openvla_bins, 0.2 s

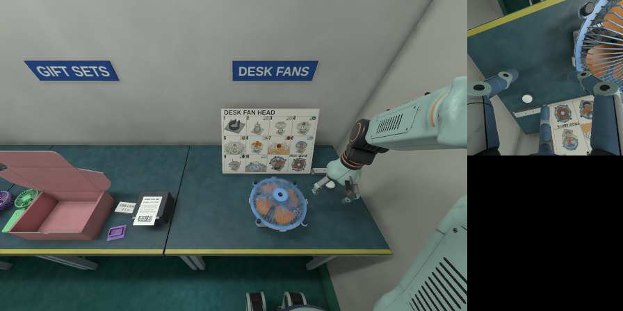R 340 122 609, -1 68 73, -69 -54 49, 86, tips 0 -56 147, 42 25 147, -41 24 146. Base. Camera 708, 0 -67 -74

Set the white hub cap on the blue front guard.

157 113 156 128 129 129 120 128 132 128 123 125 128 132 125 128 128 128 128
